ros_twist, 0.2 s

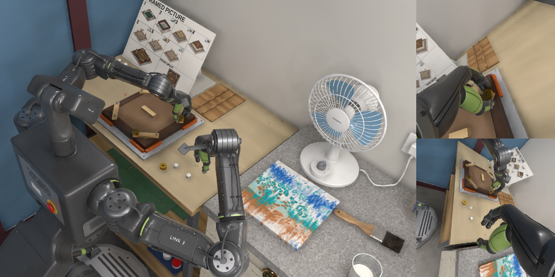R 332 -238 196, 0 0 -100, 49 87 0, 31, tips 15 24 124, 23 70 125, 6 70 125, -10 41 66, -21 39 59. L 535 64 62, 0 -1 -100, -100 -10 0, 28, tips 15 -25 124, 23 -69 126, 6 -68 125, -10 -40 66, -22 -39 59. Base. Camera -358 -825 1191, 55 46 -70, 70 -71 8

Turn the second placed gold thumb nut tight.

right_twist: {linear: {x: 0.002, y: -0.002, z: -0.001}, angular: {x: 0.00, y: 0.00, z: 0.00}}
right_gripper: {position: 0.031}
right_thumb: {thumb_x: 0.000, thumb_y: 0.000, thumb_z: 0.000}
right_index: {index_x: 0.000, index_y: 0.000, index_z: 0.000}
right_middle: {middle_x: 0.000, middle_y: 0.000, middle_z: 0.000}
right_ring: {ring_x: 0.000, ring_y: 0.000, ring_z: 0.000}
right_little: {little_x: 0.000, little_y: 0.000, little_z: 0.000}
left_twist: {linear: {x: 0.000, y: 0.001, z: -0.001}, angular: {x: 0.02, y: -0.02, z: 1.84}}
left_gripper: {position: 0.022}
left_thumb: {thumb_x: 0.001, thumb_y: -0.020, thumb_z: 0.000}
left_index: {index_x: 0.000, index_y: 0.030, index_z: 0.000}
left_middle: {middle_x: 0.000, middle_y: 0.025, middle_z: 0.000}
left_ring: {ring_x: 0.000, ring_y: 0.000, ring_z: 0.000}
left_little: {little_x: 0.000, little_y: 0.000, little_z: 0.000}
cmd_vel: {linear: {x: 0.000, y: 0.000}, angular: {z: 0.00}}
